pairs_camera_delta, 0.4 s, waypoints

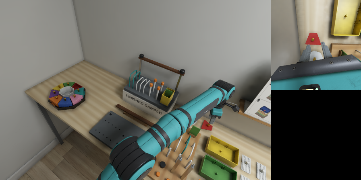R 448 171 847, 9 77 63, -32 62 -71, 36. Base. Camera 764, 7 -73 -68

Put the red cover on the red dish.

position x=+12 y=+18 z=+30 rotation rx=-0.8 ry=-4.8 rz=-17.7 | base forward=+0 left=+0 turn_left=+0.0
